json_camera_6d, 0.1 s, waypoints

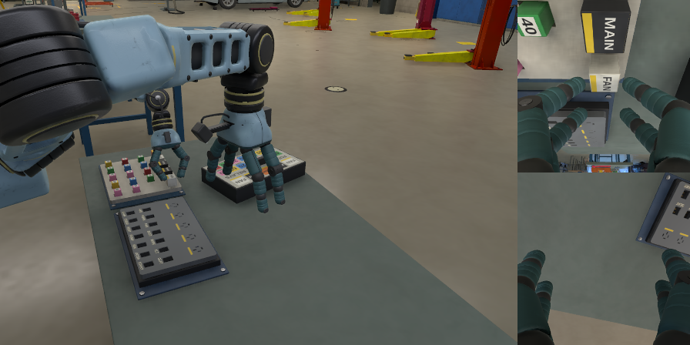R -25 20 673, -2 89 46, -68 -35 64, 112, tips 19 -66 131, 19 66 131, -19 66 131, -19 -66 131. L -257 6 1200, 18 98 4, 90 -18 39, 36, tips 19 26 131, 19 -26 131, -19 -26 131, -19 26 131. Base. Camera 599, 2 -89 -46
{"right": {"position": [-0.025, 0.020, 0.673], "rotation": [-0.730, 0.296, -0.615, -0.683, -0.346, 0.644], "gripper": 0.112, "thumb": [0.019, -0.066, 0.131], "index": [0.019, 0.066, 0.131], "middle": [-0.019, 0.066, 0.131], "ring": [-0.019, -0.066, 0.131]}, "left": {"position": [-0.257, 0.006, 1.200], "rotation": [-0.390, 0.033, 0.920, 0.904, -0.178, 0.389], "gripper": 0.036, "thumb": [0.019, 0.026, 0.131], "index": [0.019, -0.026, 0.131], "middle": [-0.019, -0.026, 0.131], "ring": [-0.019, 0.026, 0.131]}, "base": [0.000, 0.000, 0.000]}

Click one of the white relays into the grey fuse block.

{"right": {"position": [-0.025, 0.021, 0.672], "rotation": [-0.730, 0.297, -0.615, -0.683, -0.346, 0.644], "gripper": 0.112, "thumb": [0.019, -0.066, 0.131], "index": [0.019, 0.066, 0.131], "middle": [-0.019, 0.066, 0.131], "ring": [-0.019, -0.066, 0.131]}, "left": {"position": [-0.257, 0.011, 1.203], "rotation": [-0.396, 0.026, 0.918, 0.902, -0.179, 0.394], "gripper": 0.035, "thumb": [0.019, 0.026, 0.131], "index": [0.019, -0.026, 0.131], "middle": [-0.019, -0.026, 0.131], "ring": [-0.019, 0.026, 0.131]}, "base": [0.000, 0.000, 0.000]}
